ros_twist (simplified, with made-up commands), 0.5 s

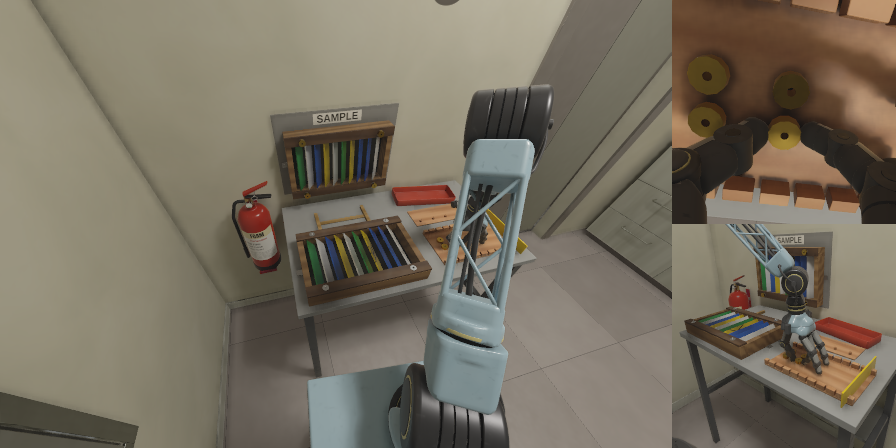R 617 -415 25, 1 -2 -100, 22 -98 2, 24, tips 0 -24 176, 30 94 176, 0 23 178, -30 96 176. Base. Camera 21 191 796, 71 -10 -70, -15 -99 0

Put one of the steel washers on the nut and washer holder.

twist: {linear: {x: -0.001, y: 0.000, z: 0.062}, angular: {x: 0.00, y: 0.00, z: 0.00}}
gripper: {position: 0.041}
thumb: {thumb_x: 0.000, thumb_y: -0.021, thumb_z: 0.000}
index: {index_x: 0.000, index_y: 0.051, index_z: -0.032}
middle: {middle_x: 0.000, middle_y: 0.018, middle_z: 0.000}
ring: {ring_x: 0.000, ring_y: 0.042, ring_z: -0.025}
cmd_vel: {linear: {x: 0.000, y: 0.000}, angular: {z: 0.000}}
